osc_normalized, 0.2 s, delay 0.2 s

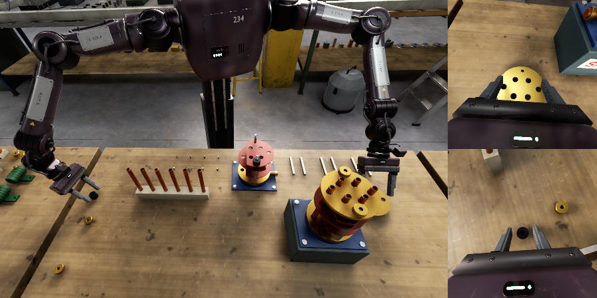R 294 -617 28, 27 42 -87, 84 -54 0, 44. L 636 361 67, 66 -26 -71, -36 -93 0, 82. Base. Camera 855 -224 736, -65 16 -75, 29 96 -4

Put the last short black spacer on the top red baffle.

[-0.002, -0.001, 0.000, 0.005, 0.003, 0.000, 0.92, 0.000, 0.000, 0.000, 0.000, 0.000, 0.000, -0.49, 0.000, 0.000, 0.000]
